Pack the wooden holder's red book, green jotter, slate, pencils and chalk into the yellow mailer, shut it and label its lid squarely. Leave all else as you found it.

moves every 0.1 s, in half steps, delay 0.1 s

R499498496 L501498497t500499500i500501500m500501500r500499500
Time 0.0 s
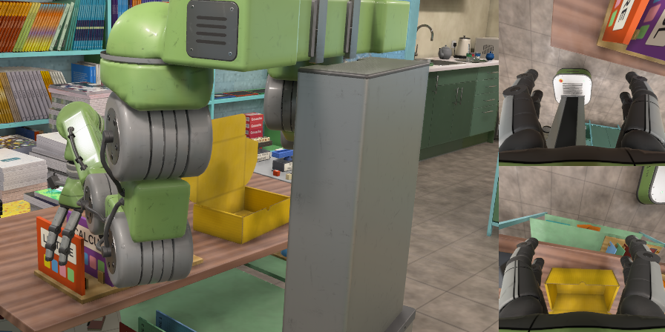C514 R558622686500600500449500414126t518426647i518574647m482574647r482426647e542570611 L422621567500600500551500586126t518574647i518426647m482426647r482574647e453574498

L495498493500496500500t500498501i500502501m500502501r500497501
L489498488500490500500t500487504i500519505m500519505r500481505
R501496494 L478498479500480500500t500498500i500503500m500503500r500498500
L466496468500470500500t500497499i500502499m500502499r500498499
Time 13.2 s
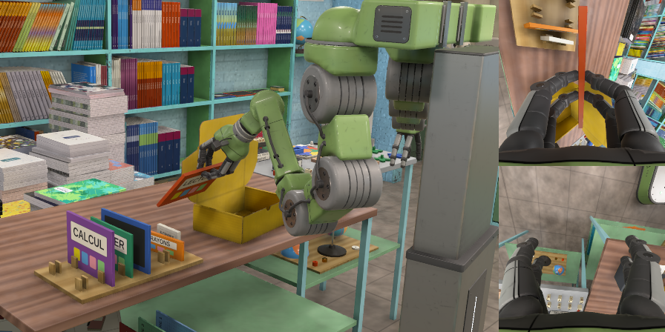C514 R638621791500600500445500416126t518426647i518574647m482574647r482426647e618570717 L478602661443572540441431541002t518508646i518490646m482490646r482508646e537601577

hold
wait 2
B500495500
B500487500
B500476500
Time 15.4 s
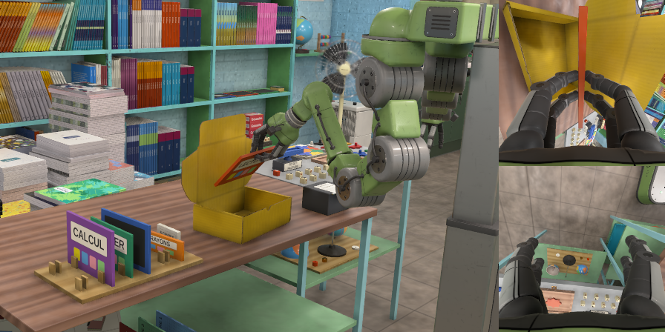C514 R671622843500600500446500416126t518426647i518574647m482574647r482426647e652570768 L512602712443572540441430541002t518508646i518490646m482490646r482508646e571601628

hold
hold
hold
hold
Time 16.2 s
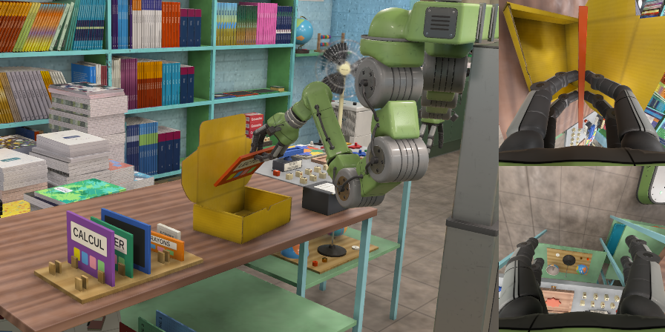C514 R671621842500600500446500416126t518426647i518574647m482574647r482426647e652570768 L512602712443572540441430541002t518508646i518490646m482490646r482508646e571601628

L494520509
L489532515
L487536516
L487534514500502500500
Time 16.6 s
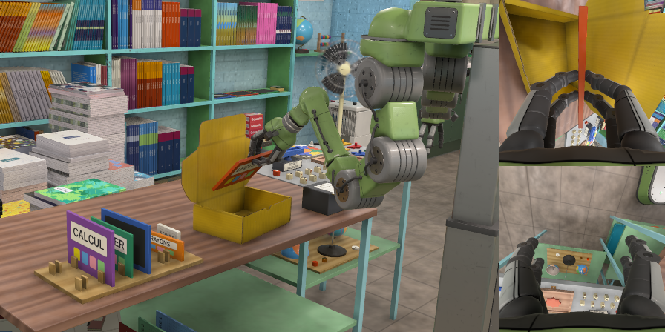C514 R671622842500600500446500416126t518426647i518574647m482574647r482426647e652570768 L510607715443572539441430541002t518508646i518490646m482490646r482508646e571602629

L490526510
L495514503
L500504500
hold
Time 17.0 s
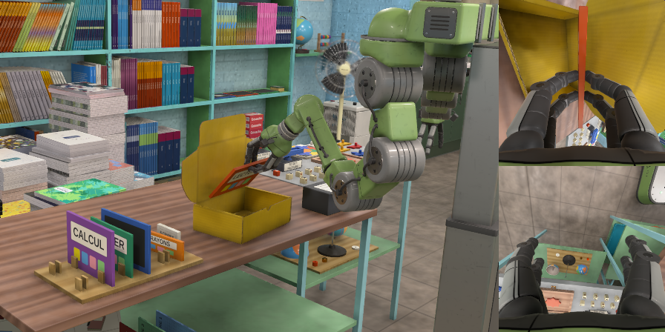C514 R671621842500600500446500416126t518426647i518574647m482574647r482426647e652570768 L508612717443572540441431542002t518508646i518490646m482490646r482508646e570604629

hold
L499516498
L496538501
L492568503
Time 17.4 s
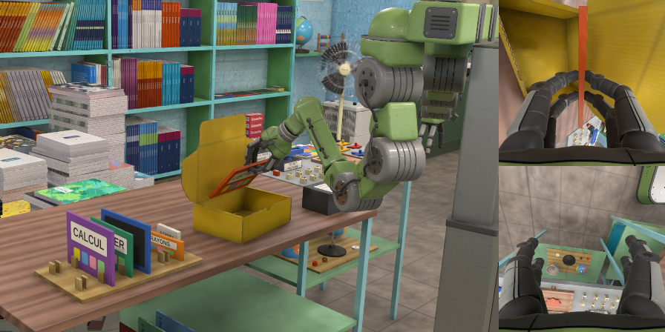C514 R671622842500600500446500416126t518426647i518574647m482574647r482426647e652570768 L508614717443572540441431542002t518508646i518490646m482490646r482508646e570604629

L492584506
L492586506
L492574503
L496550501
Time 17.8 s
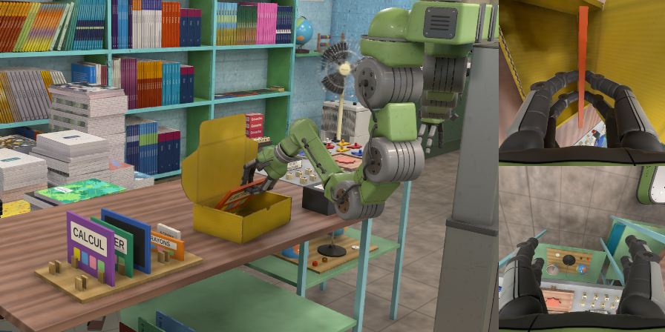C514 R671621842500600500446500416126t518426647i518574647m482574647r482426647e652570768 L506631719443572540441431542002t518508646i518490646m482490646r482508646e571608626

L499528498t500484492i500524488m500524488r500476487
L499510498t500494498i500509497m500509497r500491497
Lt500501500i500499500m500499500r500501500
Lt500501500i500499500r500501500
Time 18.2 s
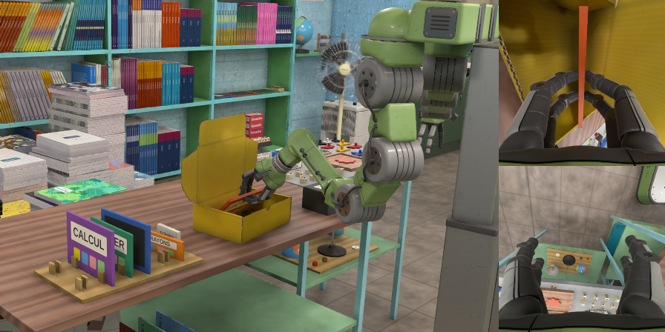C514 R671621842500600500446500416126t518426647i518574647m482574647r482426647e652570768 L506636719443572540441430542004t518509647i518489647m482489647r482509647e572610625

Lt500502499i500499499m500499499r500502499
Lt500502499i500499499m500499499r500502499
Lt500503499i500498499m500498499r500502499
Lt500502500i500498500m500498500r500502500
Lt500503500i500497500m500497500r500504500
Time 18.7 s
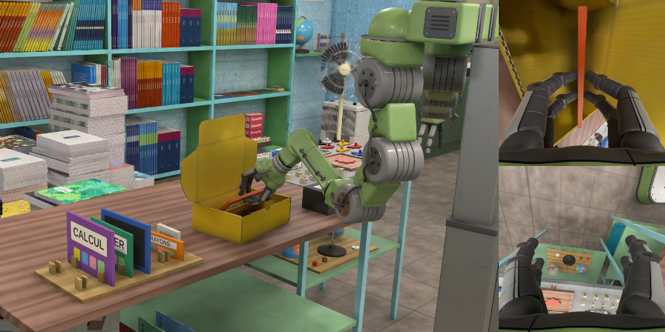C514 R671622842500600500446500416126t518426647i518574647m482574647r482426647e652570768 L506637719443572540441431542011t518513646i518486646m482486646r482512646e572610625

L501500497495500493500t500503500i500497500m500496500
L499502498491500487500t500504500i500495500m500495500r500504500
L497504499485500479500t500504500i500495500m500495500r500504500
L497506499481500472500t500504500i500495500m500496500r500504500
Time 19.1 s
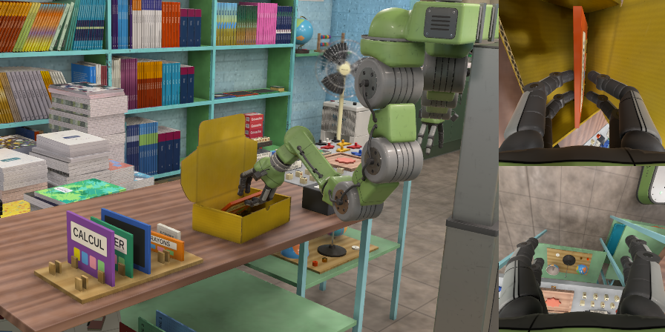C514 R671621842500600500446500416126t518426647i518574647m482574647r482426647e652570768 L506637719448577537437436544019t518516646i518481646m482481646r482516646e570609627

L497510499477500467500t500504500i500495500m500496500r500504500
L499512498477500467500t500504500i500495500m500496500r500505500
L502516499477500467500i500497500m500496500
L502520499477500467500t500504501i500498500m500495500r500505501
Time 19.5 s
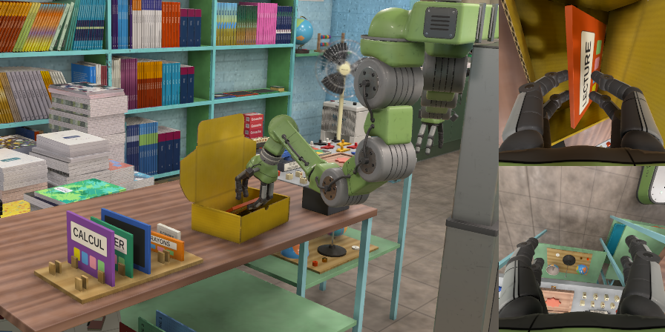C514 R671622842500600500446500416126t518426647i518574647m482574647r482426647e652570768 L506640719466591524425459552030t518521646i518475647m482475647r482521646e564604637

L502524496477500467500
L502528496476500468500t500504500i500498500m500497500r500505500
L502528496476500468500t500504500i500497500m500499500
L502528496477500467500r500503500
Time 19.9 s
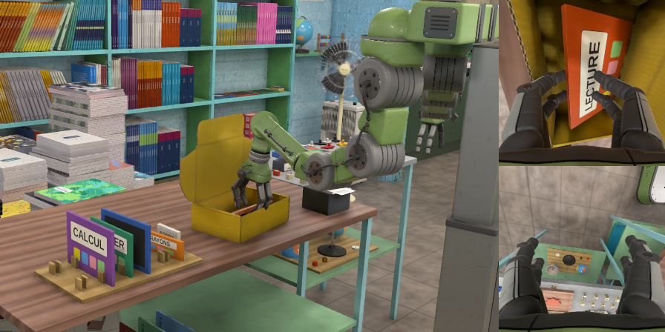C514 R671621842500600500446500416126t518426647i518574647m482574647r482426647e652570768 L507646719488599508419486557037t518525647i518472647m482471647r482525647e555597647

L504526495478500469500t500503500i500496500m500499500r500503500
L505526494478500469500r500503501
L506526491479500473500t500502500i500500499
L502510496488500482500i500501500m500502500
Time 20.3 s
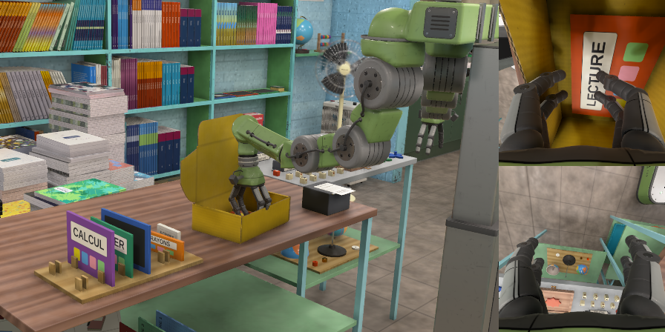C514 R671621842500600500446500416126t518426647i518574647m482574647r482426647e652570768 L508652718511599493419513557045t518529647i518468647m482469647r482529647e546588657

L502504496493500490500i500502500m500501500
Li500503500
hold
hold
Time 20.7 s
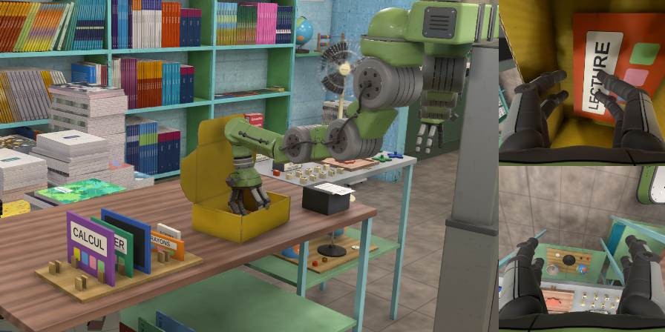C514 R671622842500600500446500416126t518426647i518574647m482574647r482426647e652570768 L508653717517598488420521556044t518530647i518470647m482470647r482530647e542584662

L499486496501498502500t500497500i500503500m500503500r500497500
L498472494502494503500t500496499i500505499m500505499r500495499
L491456487502486506500t500489497i500516496m500516496r500484496
L482446474503480508500t500496500i500504500m500504500r500496500
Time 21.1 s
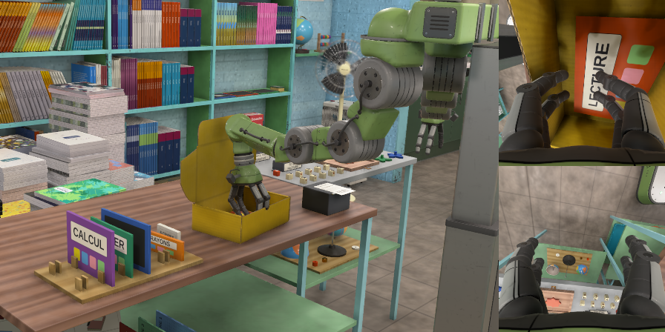C514 R671622842500600500446500416126t518426647i518574647m482574647r482426647e652570768 L508650717516598489418519554037t518527646i518473646m482473646r482527646e542584661

L466438458504476509500t500497501i500503501m500503501r500497501
L453438442502472511500t500499502i500500502m500500502r500500502
L441442432502470511500t500499500i500503500m500503500r500497500
L432448426502468511500t500490497i500515495m500515495r500485495
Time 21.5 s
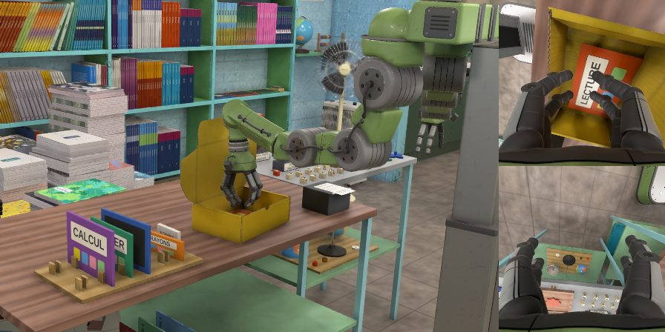C514 R671621842500600500446500416126t518426647i518574647m482574647r482426647e652570768 L500637708510599494408512539026t518522647i518479647m482479647r482521647e543584654

L428454421501468509500t500496499i500505499m500505499r500495499
L428458421501468509500t500490497i500512496m500512496r500488496
L427466419500466507500t500504502i500493503m500493503r500507503
L426472417500462507500r500507502
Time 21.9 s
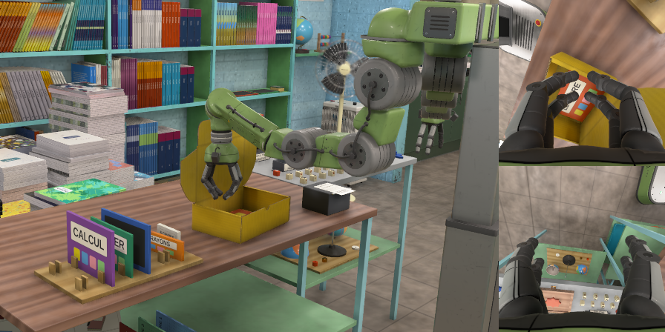C514 R671621842500600500446500416126t518426647i518574647m482574647r482426647e652570768 L486628693505600498402505517008t518514644i518489644m482489644r482511644e540583645

L422480415499460506500i500491503m500491503
L422484415499458503500
L422488415500458500500
L422488415499458503500
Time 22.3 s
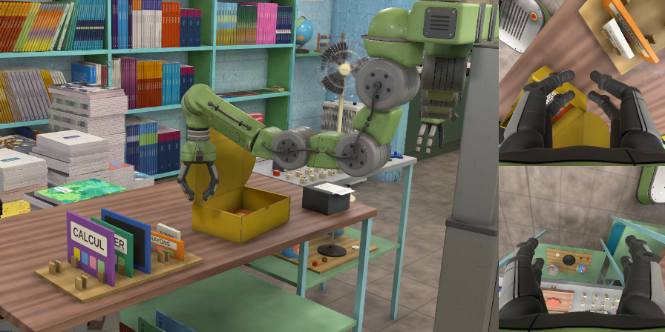C514 R671621842500600500446500416126t518426647i518574647m482574647r482426647e652570768 L470624676503600499401503488022t518519647i518481647m482481647r482519646e533581638

L422488415499458503500
L424486414499456503500
L425486416499456503500
L422486415499458503500
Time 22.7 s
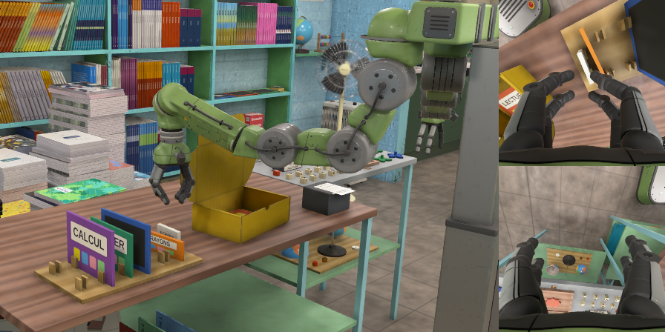C514 R671621842500600500446500416126t518426647i518574647m482574647r482426647e652570768 L454622659502600500409502458023t518519647i518481647m482481647r482519646e524579632

L422488415499458503500e448470470
L423488417499458503500
L432488426501462504500
L444488437501468504500
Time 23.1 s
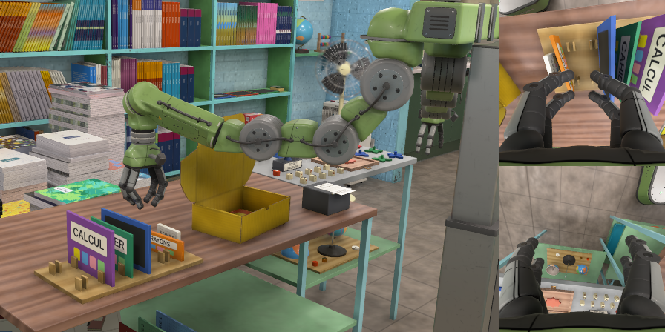C514 R671621842500600500446500416126t518426647i518574647m482574647r482426647e652569768 L438620642501600500425501434023t518520647i518481647m482481647r482519646e513573626

L460492452499478503500
L474494469499486503500
L487496485501492502500
hold
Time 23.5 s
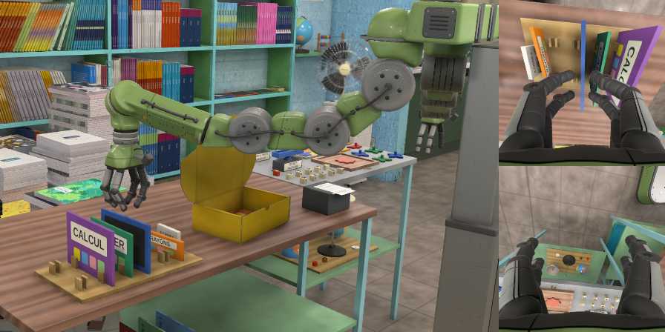C514 R671621842500600500446500416126t518426647i518574647m482574647r482426647e652569768 L430619634500600500436500423023t518520647i518481647m482481647r482519646e506568622

hold
L502512499
L502524499
L502540499
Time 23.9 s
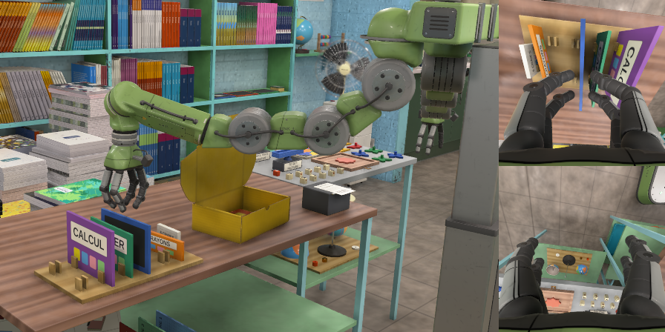C514 R671621842500600500446500416126t518426647i518574647m482574647r482426647e652569768 L430620634500600500436500423023t518520647i518481647m482481647r482519646e506568621

L502546499498502501500t500497500i500503500m500503500r500498500
L501540497t500495500i500505500m500505500r500496500
L501524497t500495500i500505500m500505500
L502510496t500495500i500505500m500505500r500496500
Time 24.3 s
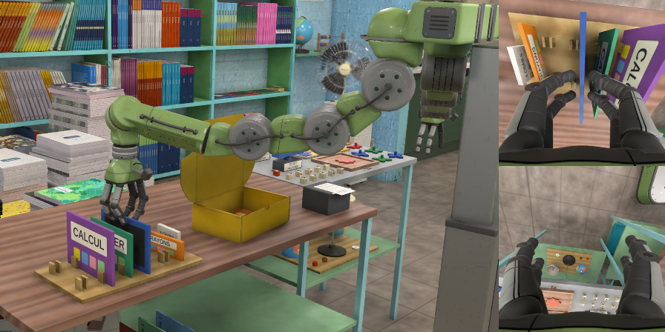C514 R671621842500600500446500416126t518426647i518574647m482574647r482426647e652569768 L430628634500600500436499423016t518516647i518484647m482484647r482517646e506572622

Lt500495500i500505500m500505500r500496500
Lt500495500i500505500m500505500r500496500
Lt500495500i500506500m500506500r500495500
Lt500495500i500506500m500506500r500495500
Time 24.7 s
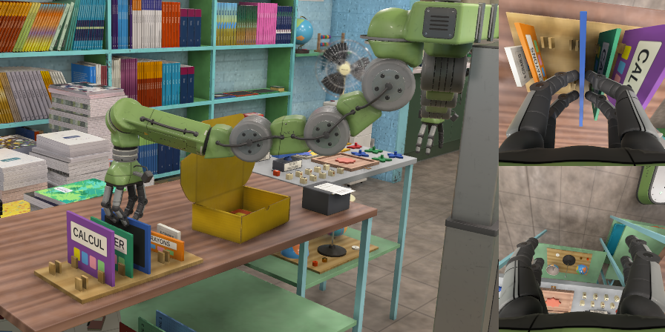C514 R671621842500600500446500416126t518426647i518574647m482574647r482426647e652569768 L430629634499600500436499423005t518510647i518489647m482489647r482513646e506573621

Lt500500499i500501499m500503499r500495500
Lt500495498i500507497m500506497r500495498
Lt500487494i500518491m500517491r500484492
L501498497t500480490i500528485m500527485r500475486
L501488497t500479489i500530483m500529483r500473484
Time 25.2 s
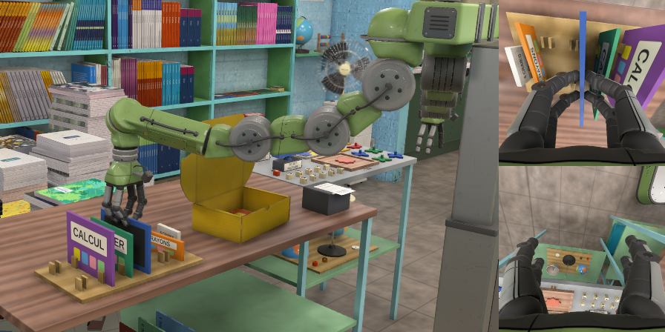C514 R671621842500600500446500416126t518426647i518574647m482574647r482426647e652569768 L430629634499600500436499423002t518509647i518490647m482491647r482510646e506573621

L502472499
L503448498499504503500i500529483
L503428498499510506500
L504410499500518510500
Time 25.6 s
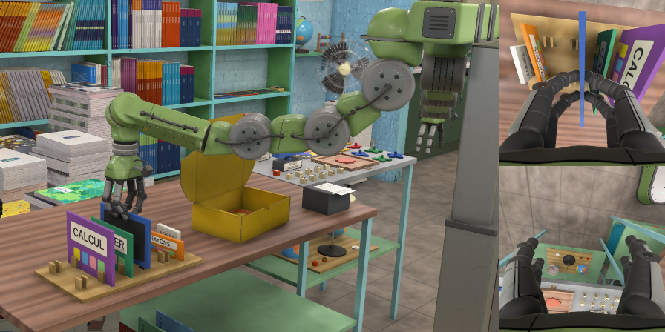C514 R671621842500600500446500416126t518426647i518574647m482574647r482426647e652569768 L430624634499600499435499424001t518508647i518491647m482492646r482509646e507571622

L510402500499524513500
L523412509499528516500
L538434520498530518500
L558462535498532518500
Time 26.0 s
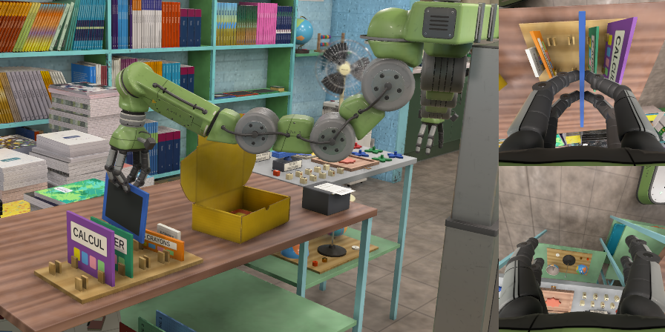C514 R671621842500600500446500416126t518426647i518574647m482574647r482426647e652569768 L432606635489599500425492435001t518508647i518491647m482492646r482509646e511568622

L575484545498534518500
L588502554497534517500
L593510557497534517500
L595514561497532517500
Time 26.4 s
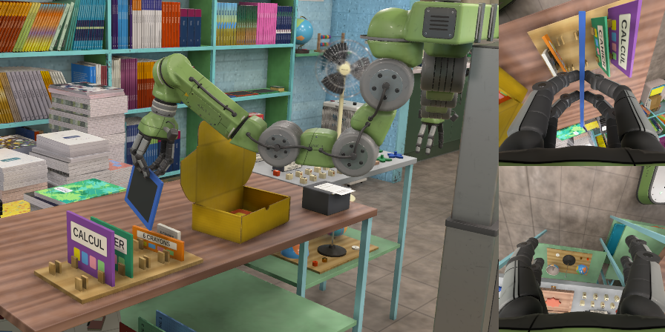C514 R671621842500600500446500416126t518426647i518574647m482574647r482426647e652569768 L445601644476597502414479454001t518508647i518491647m482492646r482509646e526577624

L595514561498532518500
L594514559498534518500
L594516559498534518500
L594516562497532517500
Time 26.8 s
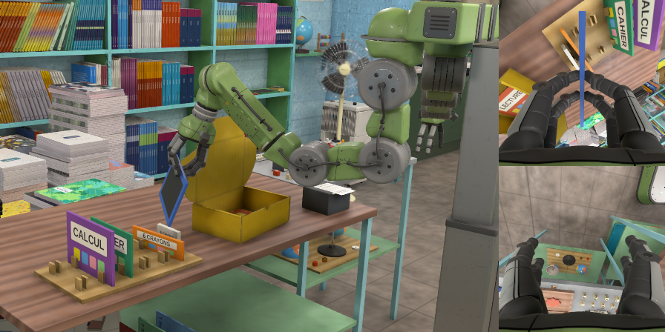C514 R671621842500600500446500416126t518426647i518574647m482574647r482426647e652570768 L464603657463593507409466475001t518508647i518491647m482492646r482509646e544588626

L590516567497532517500
L579514572498534518500e563528493
L573514578498534518500
L566512586498534518500
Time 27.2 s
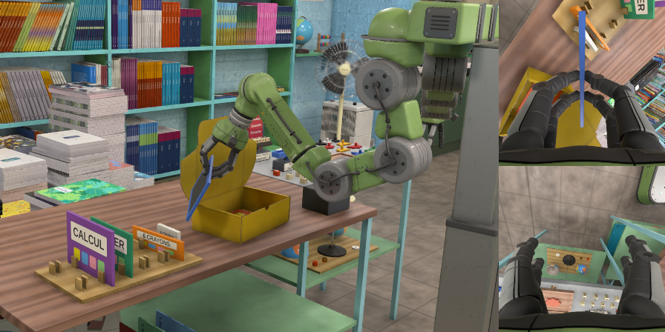C514 R671621842500600500446500416126t518426647i518574647m482574647r482426647e652570768 L481606672454588514411454497001t518508647i518491647m482492646r482509646e559596624

L560512590498534518500
L554514592500532517500
L554516592501532519500
L553518595499534520500
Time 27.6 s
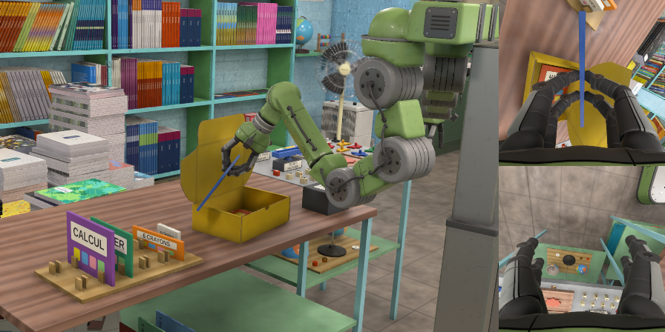C514 R671621842500600500446500416126t518426647i518574647m482574647r482426647e652570768 L494609691447582524420443518001t518508647i518491647m482492646r482509646e566601625

L551520591498534518500
L544518581499530516500
L538516569500524514500
L527510550502518511500
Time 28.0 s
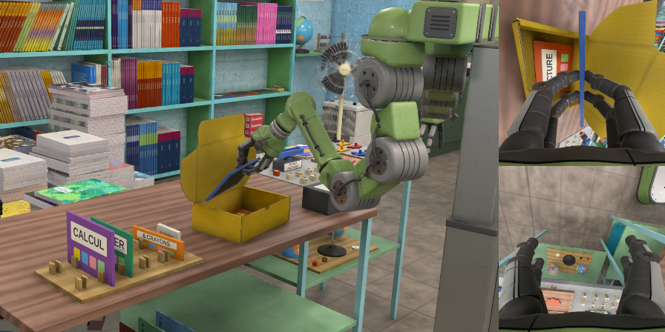C514 R671621842500600500446500416126t518426647i518574647m482574647r482426647e652570768 L503612710444575534434434536001t518508647i518491647m482492646r482509646e569604628

L516506530502512506500
L508502512
L504500502501504502500
L501498497
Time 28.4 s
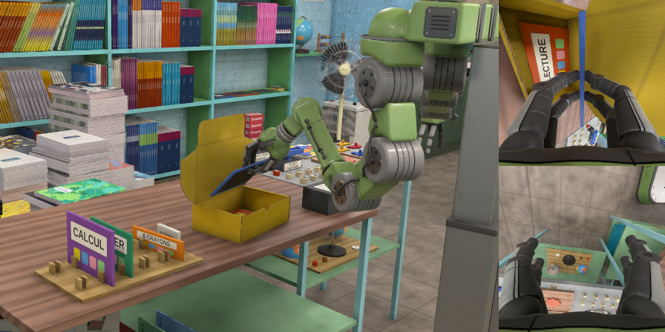C514 R671621842500600500446500416126t518426647i518574647m482574647r482426647e652570768 L507614718443572540441431541001t518508647i518491647m482492646r482509646e570605630

hold
hold
hold
L496514501
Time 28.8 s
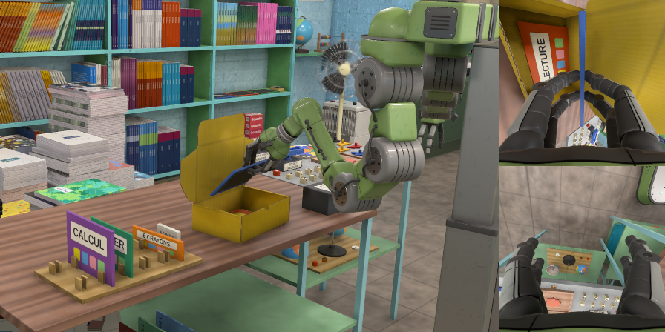C514 R671621842500600500446500416126t518426647i518574647m482574647r482426647e652570768 L507614718443572541442430542001t518508647i518491647m482492646r482509646e570605630

L491532504500498500500
L487558506
L487576509
L487580506
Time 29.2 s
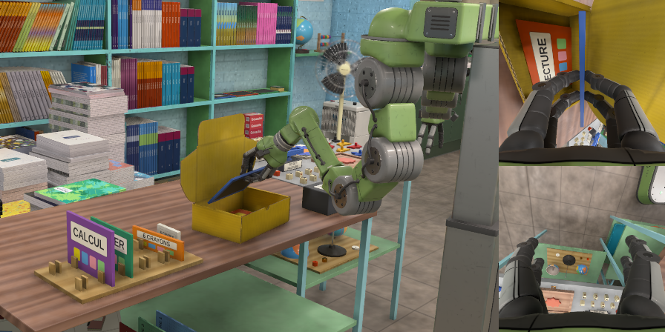C514 R671621842500600500446500416126t518426647i518574647m482574647r482426647e652570768 L505623720443572540441431541001t518508647i518491647m482492646r482509646e570606629

L491568504
L496546501
L499526498t500484492i500523488m500521489r500479489
Lt500495498i500508497m500508497r500493497
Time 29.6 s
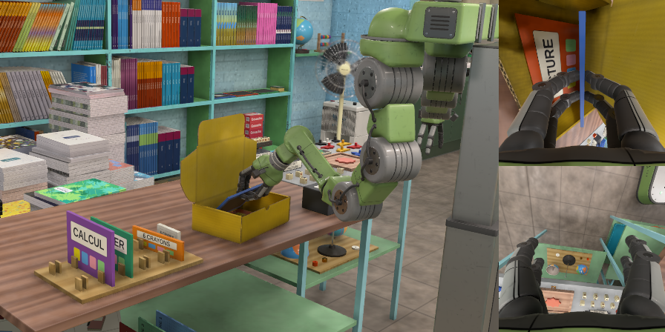C514 R671621842500600500446500416126t518426647i518574647m482574647r482426647e652570768 L504635721443572540441431541001t518508647i518491647m482492646r482509646e570609628

L501502497t500501500i500499500m500499500r500501500
Lt500501500i500499500m500499500r500501500
Lt500502500i500498500m500498500r500501500
Lt500502499i500498499m500499499r500502499
